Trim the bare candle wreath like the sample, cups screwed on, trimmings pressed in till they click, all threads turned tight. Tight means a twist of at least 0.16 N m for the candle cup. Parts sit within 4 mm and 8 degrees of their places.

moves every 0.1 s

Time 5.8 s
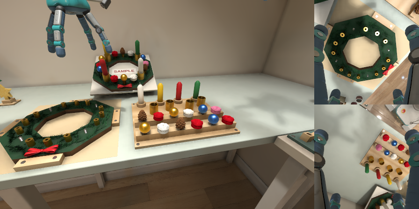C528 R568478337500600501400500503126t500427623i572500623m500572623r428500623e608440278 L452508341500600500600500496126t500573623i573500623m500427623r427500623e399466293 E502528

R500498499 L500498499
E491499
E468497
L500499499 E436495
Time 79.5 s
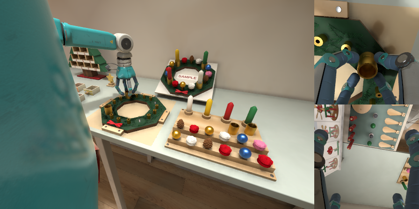C531 R629476233501600500445500584126t500427623i572500623m500572623r428500623e605442168 L469568393500600500447500585034t500523623i523500623m500476623r476500623e417499344 E557531

L500499500501446500500
L500499499500446500500e501511496
L499498499500447500500
L499499499500447500500
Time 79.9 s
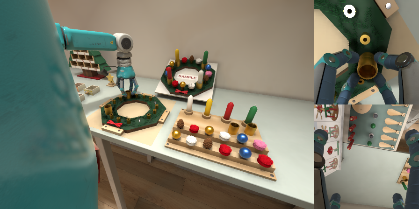C531 R629476233501600500445500584126t500427623i572500623m500572623r428500623e605442168 L469568393500600500402500520034t500523623i523500623m500476623r476500623e417503343 E557531

L500499500501450500500
L500499500500469500500
L499499500500489500500
hold
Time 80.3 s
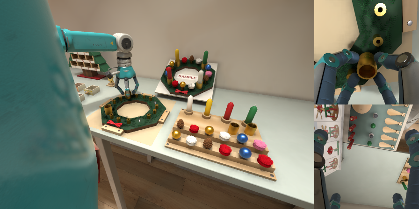C531 R629476233501600500445500584126t500427623i572500623m500572623r428500623e605442168 L469568393500600500402500482034t500523623i523500623m500476623r476500623e418505342 E557531

hold
L500498499500502500500t500495500i496500500m500504500r505500500
L500498499500503500500t500494500i495500500r506500500
L499499499500506500500t500494500i495500500m500504500r506500500
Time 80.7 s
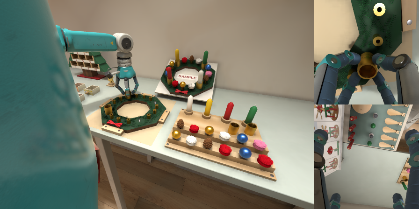C531 R629476233501600500445500584126t500427623i572500623m500572623r428500623e605442168 L469568393500600500401500485027t500519624i520500623m500479623r480500624e418505342 E557531

L499499500500510500500t500499499i495500500m500505500r501500499
L500499500500514500500t500500499i495500500m500505500
L500499500500520500500t500498499i499500499m500501500r503500499
L499499500500533500500t500492497i493500496m500506497r511500496
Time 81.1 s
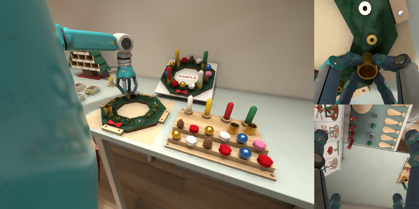C531 R630476233501600500445500584126t500427623i572500623m500572623r428500623e605442168 L469568393500600500401500512025t500519623i518500624m500481624r480500623e417504343 E557531

L499499500500545500500t500488495i487500493m500512494r516500493e500495502
L500499499499551500500r515500494
L500498499499552500500i487500494m500512494
L500498499500553500500
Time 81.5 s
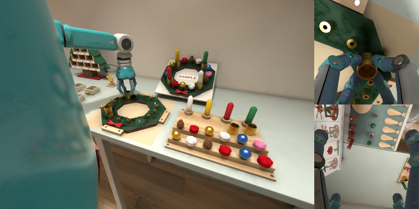C531 R628477233501600500445500583126t500427623i572500623m500572623r428500623e604443167 L467569392500600500436500577022t500518623i517500623m500482623r482500623e416502342 E557531

L500498499500553500500m500512494r515500493
L500498499500552500500t500489495i486500493
L500498499499552500500t500488495i485501493m500513494r516501493e499495501
L500498499499553500500t500487494i483501491m500515492r518501491
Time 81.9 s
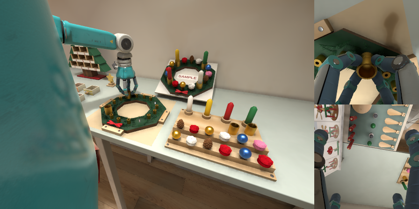C531 R628477233501600500445500583126t500427623i572500623m500572623r428500623e604443167 L467569392500600500510500600022t500518623i517500623m500482623r482500623e415498344 E557531

L500498499499553500500i482501491m500516492r518501491
L500498499500552500500i482501491r518501491
L500498499500552499500i482501491r518501491
L500498499499552500500i482501491r518501491
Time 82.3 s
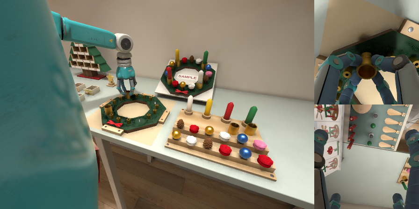C531 R628477233501600500445500583126t500427623i572500623m500572623r428500623e604443167 L467569392500600500578500563022t500518623i517500623m500482623r482500623e415495345 E557531

L500498499499552500500e501499501
L500498499500553500500
L500498499500553500500
L500498499499552500500
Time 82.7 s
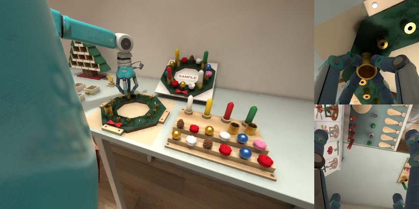C531 R628477233501600500445500583126t500427623i572500623m500572623r428500623e604443167 L467569392500600500599500489022t500517623i517500623m500482623r482500623e415494345 E557531

L499498499499552500500
L499498499500552500500
L499498499500552500500
L499498499500552500500
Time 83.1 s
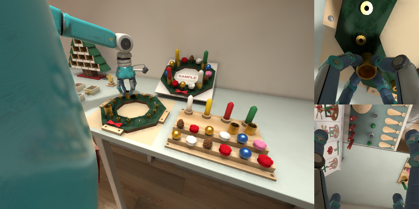C531 R629476233501600500445500584126t500427623i572500623m500572623r428500623e605442168 L469568393500600500562500421022t500517623i517500623m500482623r482500623e418491347 E557531

L499498499500553500500e500500500
L500498499500553500500i482501491m500517491r518501491
L500498500499552500500i482501491r518501491
L500498500499552500500i482501491r518501491
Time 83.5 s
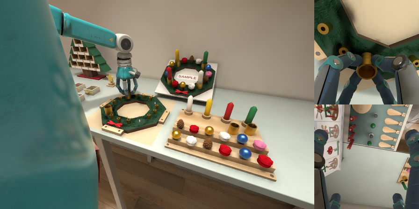C531 R628477233501600500445500583126t500427623i572500623m500572623r428500623e604443167 L467569392500600500498500400022t500517623i517500623m500482623r482500623e416491346 E557531

L500498500500549500500i482501491r518501491
L499498500501531500500i482501491r518501491
L499498499500511500500i482501491r518501491
Li482502491r518502491
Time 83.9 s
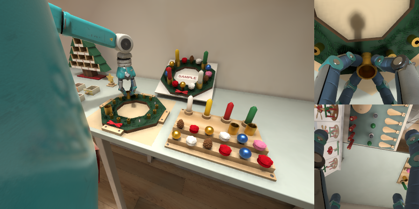C531 R629476233501600500445500584126t500427623i572500623m500572623r428500623e605442168 L469569393500600500452500412022t500517623i517500623m500482622r482500623e418489348 E557531

Li482502490r518502491
Li482502490r518502491
Li482502491r518502491
Li482502491m501517491r518502491
L499497500i482502491m501517491r518502491
Li482502491m501517491r518502491
Li482502490m501516491r518502491
Li482502490m501516491r518502491
Li482502490m501516491r518502491
Lt500493497i491501496m500509496r509501496
L500498499501498500500t500499500i500500501m500500501r501500500
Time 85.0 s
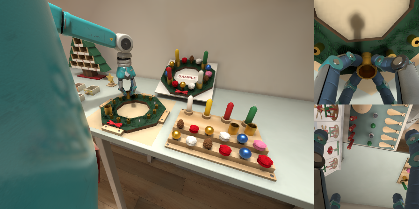C531 R629476233501600500445500584126t500427623i572500623m500572623r428500623e605442168 L469569393500600500453500412023t500518623i517500623m500482623r481500623e418489348 E557531

L500498499501492500500t500501500i501500500m500499500r499500500
L499498499500484500500t500503500i503500500m500498500r498500500
L499498499500472500500t500504499i503500499m500497499r497500499
L500499499500459500500i504500499m500496499r497500499
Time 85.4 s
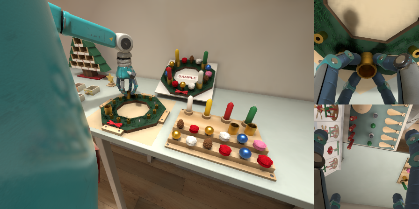C531 R629476233501600500445500584126t500427623i572500623m500572623r428500623e605442168 L469568393500600500476500403028t500521623i520500623m500479623r479500624e418489348 E557531

L500499499500451500500i503500500r497500500e499506498
L499499500501448499500t500501500m500499500
L499499500501447500500t500501500r499500500
L500499499500447500500i501500500m500500501
